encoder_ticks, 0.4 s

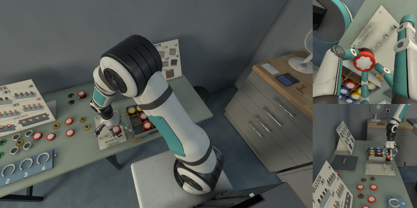R joints -36 34 115 0 33 48, 438 272 915, -3 -2 -100, 98 -22 -2, 50, tips 0 -34 147, 104 -34 137, 19 26 147, -20 27 147, -109 -36 133. Torso joints 752. Base. Camera 10 165 1687, 55 -19 -82, -33 -95 0
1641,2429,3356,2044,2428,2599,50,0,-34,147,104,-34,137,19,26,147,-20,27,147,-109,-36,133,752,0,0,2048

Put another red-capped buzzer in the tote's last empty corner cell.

1756,2373,3468,2022,2381,2636,35,0,-32,146,108,-35,132,17,24,147,-18,26,146,-109,-36,133,752,0,0,2048
